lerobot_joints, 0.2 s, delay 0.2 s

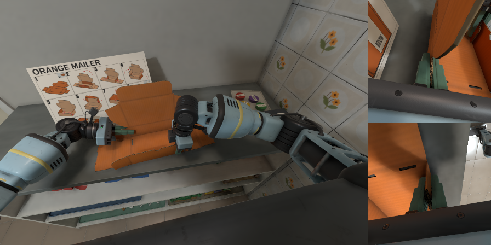R joints 83 25 -74 103 70 -90 -21, 447 -50 22, -1 16 -99, -100 -6 0, 8. L joints 70 37 -57 70 -50 61 -85, 568 129 42, 5 -94 -33, -100 -6 2, 2. Torso joints 453. Base. Head -12 48. Camera 162 -16 507, 65 -14 -75, -21 -98 0
{"right_j1.pos": 83.2, "right_j2.pos": 25.1, "right_j3.pos": -73.6, "right_j4.pos": 102.8, "right_j5.pos": 69.6, "right_j6.pos": -90.0, "right_j7.pos": -20.7, "right_grip.pos": 7, "left_j1.pos": 69.7, "left_j2.pos": 36.8, "left_j3.pos": -56.9, "left_j4.pos": 69.7, "left_j5.pos": -50.1, "left_j6.pos": 61.3, "left_j7.pos": -85.1, "left_grip.pos": 2, "t1.pos": 453.5, "forward.pos": 0.0, "left.pos": 0.0, "turn_left.pos": 0.0, "pan.pos": -11.9, "tilt.pos": 48.3}

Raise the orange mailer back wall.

{"right_j1.pos": 82.9, "right_j2.pos": 24.9, "right_j3.pos": -73.8, "right_j4.pos": 102.4, "right_j5.pos": 69.2, "right_j6.pos": -89.6, "right_j7.pos": -20.9, "right_grip.pos": 31, "left_j1.pos": 69.8, "left_j2.pos": 36.8, "left_j3.pos": -57.4, "left_j4.pos": 70.2, "left_j5.pos": -50.8, "left_j6.pos": 60.8, "left_j7.pos": -84.4, "left_grip.pos": 1, "t1.pos": 453.1, "forward.pos": 0.1, "left.pos": 0.0, "turn_left.pos": 0.0, "pan.pos": -11.8, "tilt.pos": 48.3}
